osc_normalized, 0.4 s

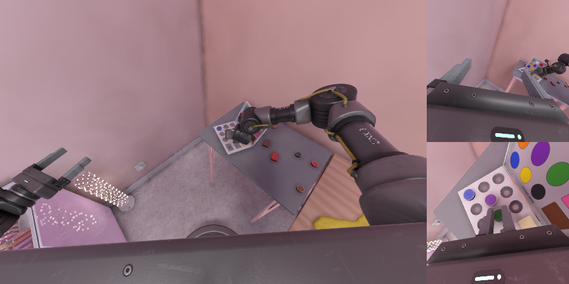R 639 -143 43, 66 0 -75, 0 -100 0, 18. L 391 436 255, 91 -41 -7, -40 -91 9, 110. Camera 125 -4 648, 61 -3 -79, -6 -100 0

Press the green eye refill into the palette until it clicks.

[0.001, 0.006, -0.047, 0.000, 0.000, 0.000, 0.68, 0.000, 0.000, 0.000, 0.000, 0.000, 0.000, -1.00]
